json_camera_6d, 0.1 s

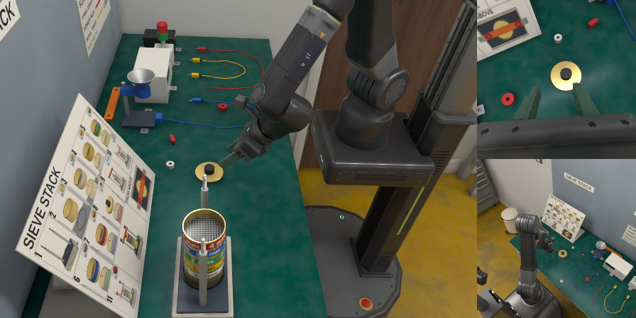R -27 -8 1031, -63 43 64, 30 -63 72, 50. Base. Camera 1602, 6 -73 -68
{"arm": {"position": [-0.027, -0.008, 1.031], "rotation": [-0.715, -0.645, -0.271, 0.297, -0.631, 0.717], "gripper": 0.050}, "base": [0.000, 0.000, 0.000]}

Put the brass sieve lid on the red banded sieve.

{"arm": {"position": [-0.039, -0.006, 1.064], "rotation": [-0.704, -0.660, -0.261, 0.327, -0.628, 0.706], "gripper": 0.050}, "base": [0.000, 0.000, 0.000]}
